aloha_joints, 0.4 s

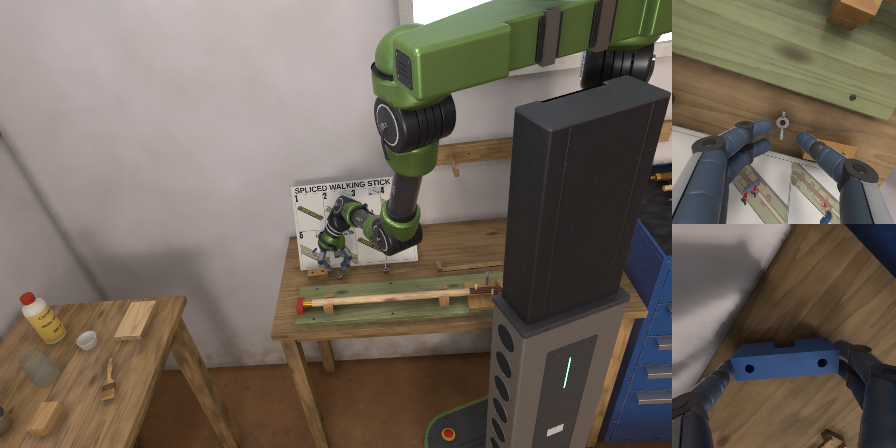R joints 39 4 71 40 -60 103, 448 -435 36, 0 0 -100, -93 -38 0, 102, tips 0 -58 145, 12 61 147, -12 61 147. L joints 8 13 63 -42 -69 -92, 529 350 56, 0 0 -100, 13 99 0, 26, tips 0 22 146, 12 -21 146, -12 -21 146. Torso joints 816. Base. Camera -717 556 1171, 79 -15 -60, -29 -95 -15
[0.134, 0.220, 1.105, -0.725, -1.213, -1.610, 0.21, 0.000, 0.022, 0.146, 0.012, -0.021, 0.146, -0.012, -0.021, 0.146, 0.672, 0.072, 1.235, 0.705, -1.042, 1.796, 0.81, 0.000, -0.058, 0.145, 0.012, 0.061, 0.147, -0.012, 0.061, 0.147, 0.816, 0.000, 0.000, 0.000]

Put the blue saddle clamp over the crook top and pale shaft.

[0.134, 0.220, 1.105, -0.725, -1.212, -1.610, 0.21, 0.000, 0.022, 0.146, 0.012, -0.021, 0.146, -0.012, -0.020, 0.146, 0.673, 0.054, 1.308, 0.686, -1.084, 1.835, 0.69, 0.000, -0.034, 0.145, 0.012, 0.040, 0.148, -0.012, 0.039, 0.148, 0.816, 0.000, 0.000, 0.000]
